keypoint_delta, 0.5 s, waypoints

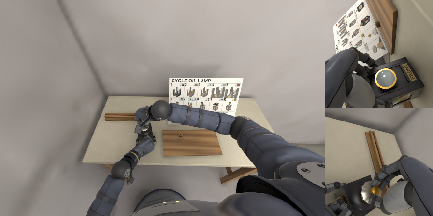R -94 549 335, 0 100 1, -77 -1 64, 14, tips 15 32 125, 24 62 126, 6 62 126, -10 40 65, -21 39 59. L -90 635 300, -17 45 88, -98 0 -19, 44, tips 14 -7 124, 14 -88 126, 6 -45 63, -10 -43 56, -22 -41 51. Camera 708, 0 78 63, 100 0 0

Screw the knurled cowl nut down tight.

R499501500487499507514499493t502521493i498487496m500490495r500500496l501500497 L500500500515501503485501497t502479498i503522499m500500500r500500500l500500500
